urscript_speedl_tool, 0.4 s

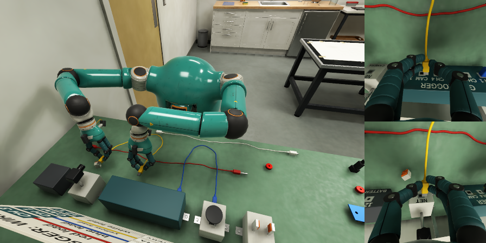R -352 569 408, 9 97 -21, 98 -12 -14, 6, tips 0 -13 145, 12 9 146, -12 12 147. L -178 572 357, -11 98 -17, 95 5 -32, 7, tips 0 14 144, 12 -8 146, -12 -11 146. Base. Camera 1499, -2 68 73, 100 3 0

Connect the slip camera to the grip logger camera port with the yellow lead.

speedl(in_tool([-0.025, -0.020, 0.065, -0.01, 0.10, 0.01]), a=5) # right
rq_move(255) # right
set_thumb([0.000, -0.011, 0.009]) # right
set_index([0.000, 0.008, 0.005]) # right
set_middle([0.000, 0.009, 0.005]) # right
speedl(in_tool([-0.008, -0.024, 0.063, 0.00, 0.11, 0.00]), a=5) # left
rq_move(255) # left
set_thumb([0.000, 0.012, 0.007]) # left
set_index([0.000, -0.008, 0.006]) # left
set_middle([0.000, -0.008, 0.004]) # left
set_base([0.000, 0.000, 0.000])
